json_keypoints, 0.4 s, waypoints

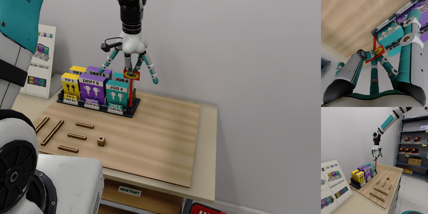R 644 -94 214, 2 0 -100, 98 -17 2, 3, tips 0 -8 147, 100 -32 140, 6 8 148, -7 8 148, -95 -31 143. Base. Camera -67 -183 637, 78 -3 -63, 3 -100 9
{"arm": {"points": [640.8, -93.5, 334.4, 632.4, -92.0, 214.2, 654.9, -96.0, 214.7], "thumb": [0.0, -7.7, 146.7], "index": [99.8, -32.3, 140.1], "middle": [6.3, 7.9, 147.8], "ring": [-6.5, 8.3, 147.8], "little": [-94.6, -31.1, 142.7]}, "base": [0.0, 0.0, 0.000]}

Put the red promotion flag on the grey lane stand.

{"arm": {"points": [640.4, -93.4, 330.4, 633.8, -92.2, 210.2, 653.5, -95.7, 210.7], "thumb": [0.0, -1.9, 143.7], "index": [102.5, -33.2, 138.1], "middle": [1.4, 1.8, 143.7], "ring": [-1.1, 2.1, 143.1], "little": [-94.2, -31.0, 142.9]}, "base": [0.0, -0.2, 0.000]}
